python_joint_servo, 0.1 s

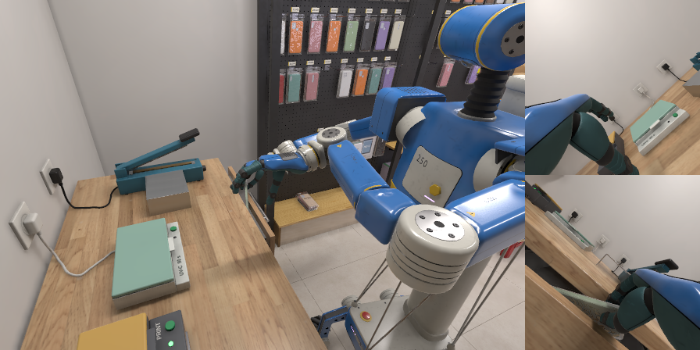R joints 0 63 -13 111 -154 24 -142, 591 -351 -11, 52 10 -85, 84 13 53, 6, tips 15 34 124, 22 54 125, 3 55 125. L joints 81 36 -68 114 16 -105 91, 609 3 197, 56 11 -82, -80 -15 -57, 92, tips 15 7 125, 21 -101 126, 4 -101 125. Torso joints 575. Base. Camera 696 537 567, -17 -84 -51, -98 19 1
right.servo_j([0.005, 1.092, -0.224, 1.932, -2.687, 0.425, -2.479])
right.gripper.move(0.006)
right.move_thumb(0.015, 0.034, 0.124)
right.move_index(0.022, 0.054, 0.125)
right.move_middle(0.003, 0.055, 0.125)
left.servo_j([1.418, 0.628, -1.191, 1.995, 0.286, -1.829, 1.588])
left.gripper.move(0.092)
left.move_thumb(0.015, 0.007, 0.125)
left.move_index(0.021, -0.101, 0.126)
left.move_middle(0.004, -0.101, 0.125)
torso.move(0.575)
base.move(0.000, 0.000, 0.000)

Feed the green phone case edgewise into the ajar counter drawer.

right.servo_j([0.005, 1.094, -0.224, 1.932, -2.686, 0.426, -2.479])
right.gripper.move(0.000)
right.move_thumb(0.016, 0.044, 0.121)
right.move_index(0.021, 0.048, 0.123)
right.move_middle(0.004, 0.052, 0.124)
